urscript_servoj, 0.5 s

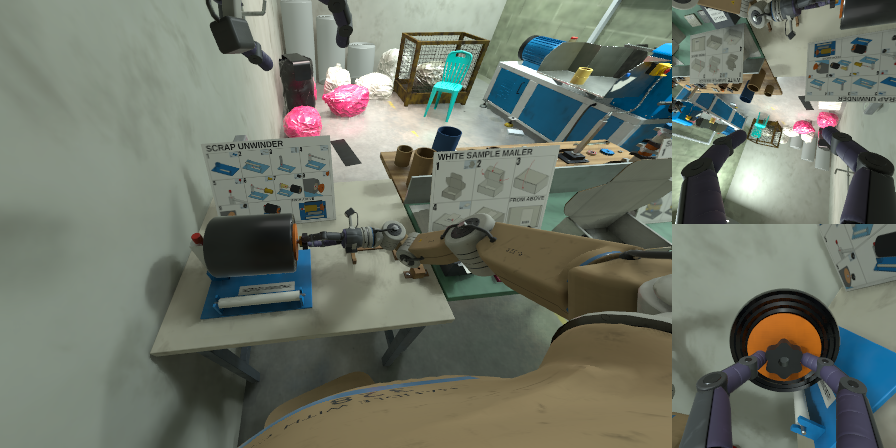R joints 53 23 -121 41 64 44 -107, 474 -93 141, 25 97 3, 44 -9 -89, 38, tips 0 -27 147, 0 27 147. L joints 138 -7 -81 66 -71 12 66, 434 -114 565, 55 -51 -67, 47 84 -26, 88, tips 0 53 146, 0 -52 146. Torso joints 554. Base. Head -21 47. Camera 93 -30 622, 63 -24 -74, -36 -93 0
servoj([0.9268, 0.4060, -2.1127, 0.7074, 1.1228, 0.7684, -1.8608]) # right
rq_move(179) # right
set_thumb([0.000, -0.027, 0.147]) # right
set_index([0.000, 0.027, 0.147]) # right
servoj([2.4104, -0.1169, -1.4160, 1.1562, -1.2339, 0.2092, 1.1492]) # left
rq_move(77) # left
set_thumb([0.000, 0.053, 0.146]) # left
set_index([0.000, -0.052, 0.146]) # left
set_torso([0.554])
set_base([0.000, 0.000, 0.0000])
set_head([-0.3648, 0.8238])

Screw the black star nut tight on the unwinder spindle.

servoj([0.9115, 0.5063, -1.8841, 0.9218, 0.7713, 0.8508, -1.1561]) # right
rq_move(218) # right
set_thumb([0.000, 0.002, 0.134]) # right
set_index([0.000, -0.013, 0.128]) # right
set_base([0.000, 0.000, 0.0002])
set_head([-0.3634, 0.8239])
